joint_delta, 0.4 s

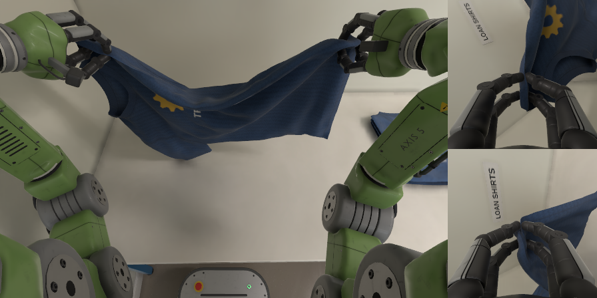R joints 19 -3 83 95 139 152 -66, 516 -253 507, 87 7 -49, -49 -4 -87, 0, tips 19 -9 146, 18 6 144, -18 10 146, -18 -10 146. L joints 30 12 64 103 159 159 86, 509 247 505, 83 -30 -47, -28 50 -82, 0, tips 18 10 144, 18 -4 142, -18 -8 143, -18 9 144. Torso joints 707. Base. Head 0 56. Camera 105 1 742, 56 0 -83, 0 -100 0

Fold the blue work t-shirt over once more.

R486489500520465487523500t500523486i500471480m500466479r500534478 L521516477521495495593500t500480489i500525485m500528483r500471482 B500500500 E499500
